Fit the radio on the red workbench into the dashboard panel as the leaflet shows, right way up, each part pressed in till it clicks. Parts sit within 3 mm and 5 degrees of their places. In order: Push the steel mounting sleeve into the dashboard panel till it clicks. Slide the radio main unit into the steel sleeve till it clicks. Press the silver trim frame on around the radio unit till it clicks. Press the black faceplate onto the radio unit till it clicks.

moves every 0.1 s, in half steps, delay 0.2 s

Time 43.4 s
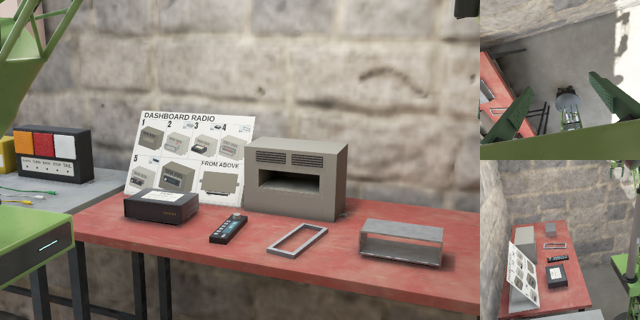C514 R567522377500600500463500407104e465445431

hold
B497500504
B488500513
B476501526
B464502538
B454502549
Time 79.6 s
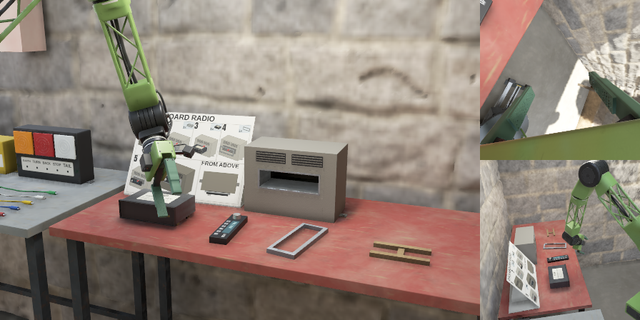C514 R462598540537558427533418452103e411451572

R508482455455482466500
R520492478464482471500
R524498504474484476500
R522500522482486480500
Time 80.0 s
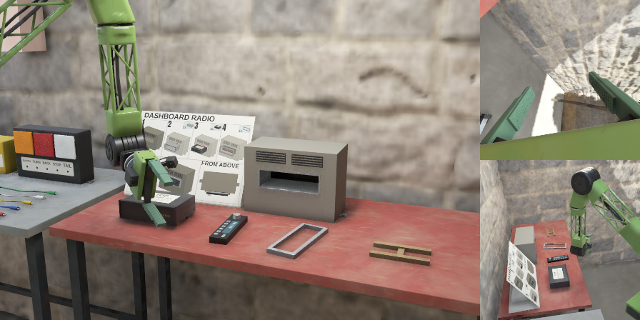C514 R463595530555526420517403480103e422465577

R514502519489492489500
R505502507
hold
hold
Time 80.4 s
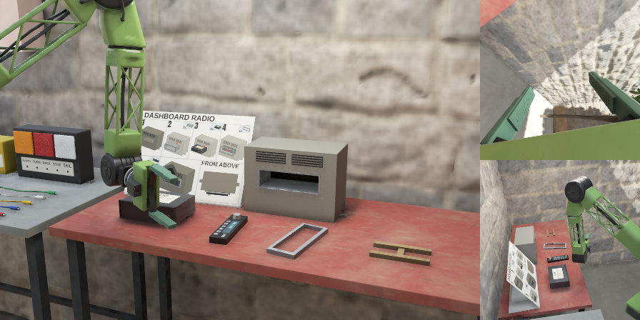C514 R467595533563511423507401492103e427472581

B500500501
B498501508
B494503521
B490506537
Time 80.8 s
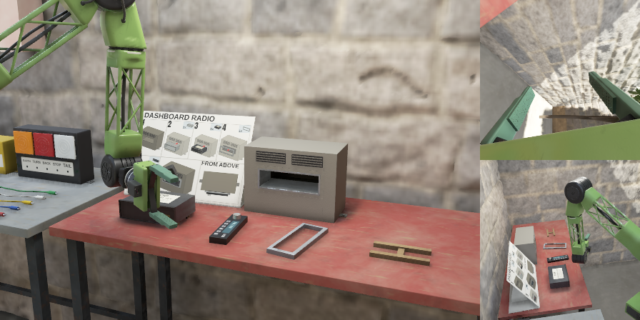C514 R467595533563511423507401492104e426472583

B487509550
B484511560
B483513567
B483514572
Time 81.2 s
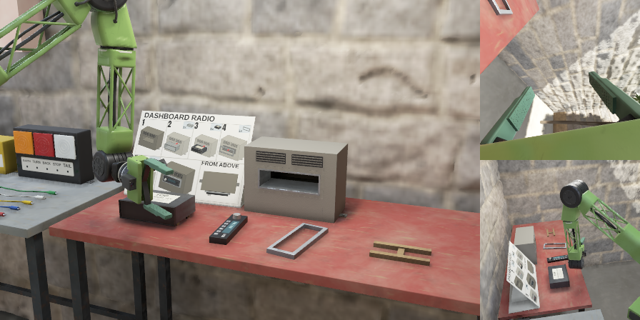C514 R459595558572511431508401493103e409473604

B483515572
B485515568
B488514561
R502500500 B491512551
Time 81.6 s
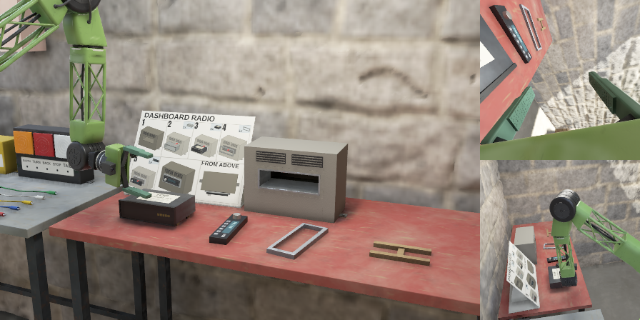C514 R437595599585510448509401495103e379472634

R502500500 B493510538
B496506523
B498502509
hold
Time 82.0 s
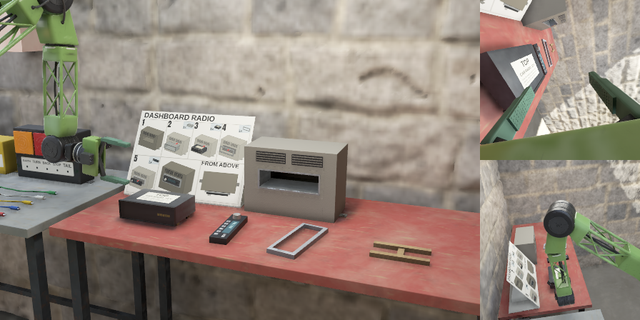C514 R419595624591510461510401496103e360472649

hold
hold
hold
R504520498
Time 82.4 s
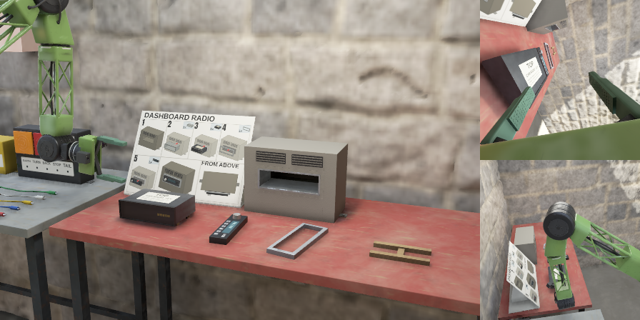C514 R419595625592511461510401496103e360472649

R506540497
R510554495
R508554495
R508554495
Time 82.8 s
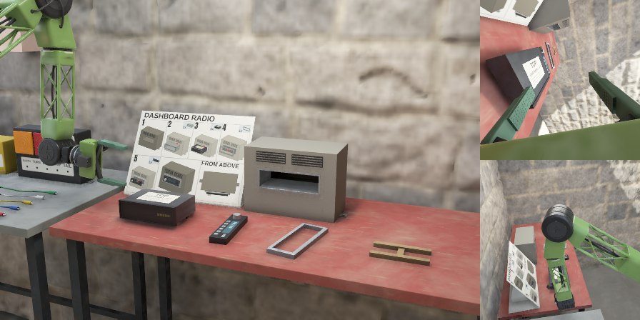C514 R420601625592511461510401496103e364480652

R506550497
R506542497
R504538498
R502532498
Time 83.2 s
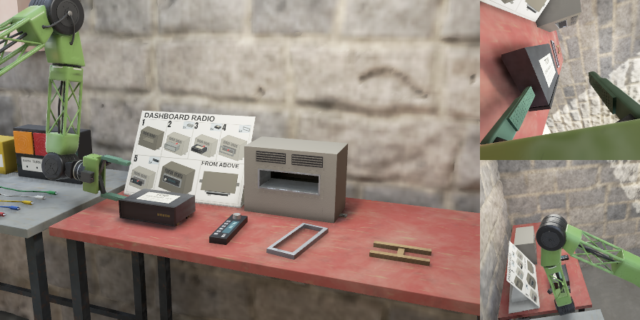C514 R421612624592510461510401496103e370491656

R500526500
R500514500
hold
hold
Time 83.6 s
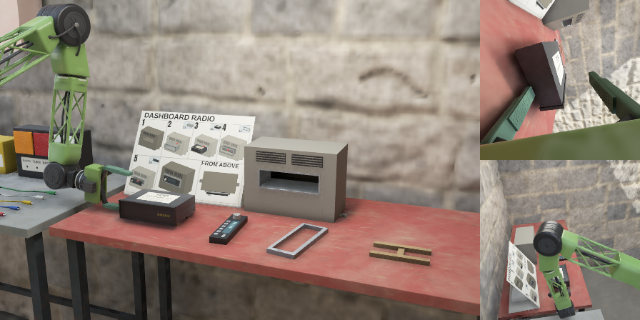C514 R422618624592510461510401496103e372497658

hold
R500502500
R500504500
R502506502
R500506500
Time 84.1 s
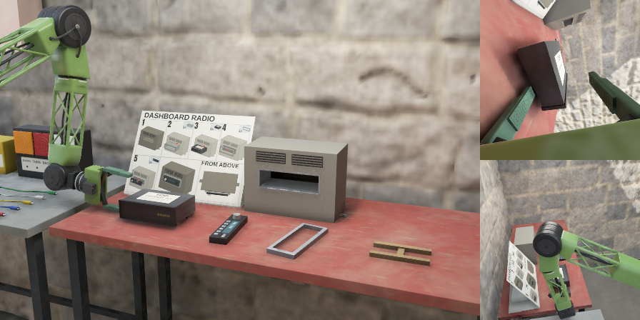C514 R422619624592511461510401496103e372497658

R500506500
R500504500
R500500500
hold
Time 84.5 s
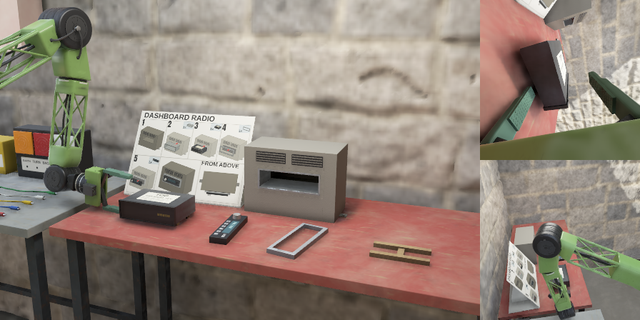C514 R422619624592510461510401496103e372498659

hold
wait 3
R512500495
R523500490
R525500488
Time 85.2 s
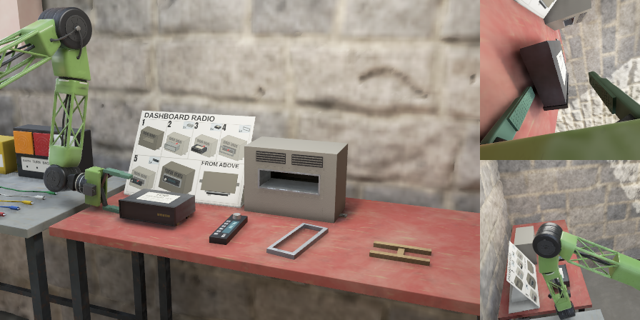C514 R423619623592510461510401496104e373498658

R519500492
R512500495
R504500498500500500460
R506502499500500498460
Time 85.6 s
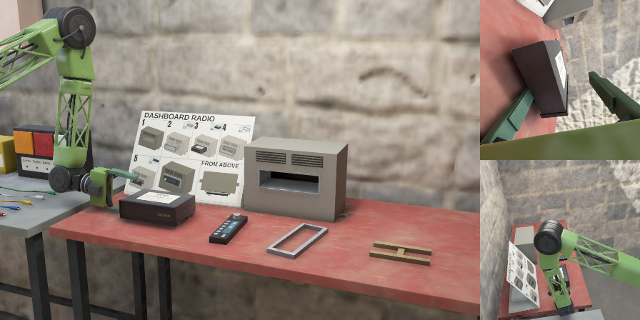C514 R427619621592511461510401496103e376498655

R508500497500500498460
R508500497500500500460
R508498497500500500460
R506500499500498500460
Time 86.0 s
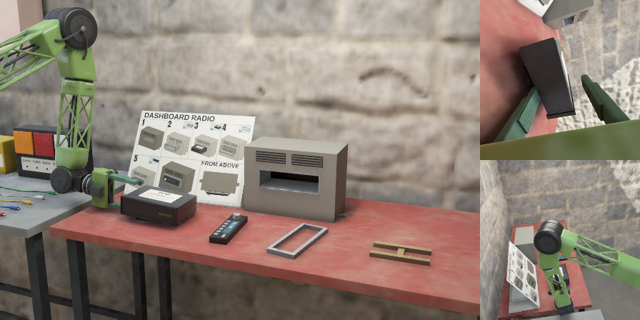C514 R428620621592511461510401496061e378498654

R502498498500498500460
R500498500500500500490
R500500500500500498490
R500500500500500498490
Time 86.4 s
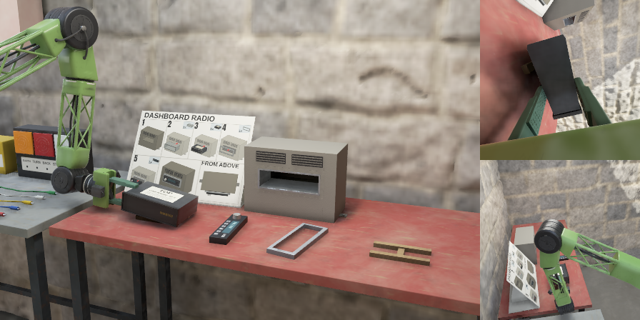C514 R429620621592511462510401496050e378498653

hold
R500498500500500500500
hold
hold
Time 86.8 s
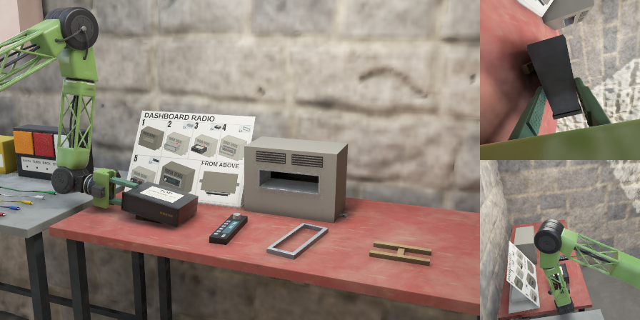C514 R429620621592511462510401496050e379498653

R500492500498500498500
R500488500498500496500
R498482500497500492500
R498484500495500488500
R496484502495500486500
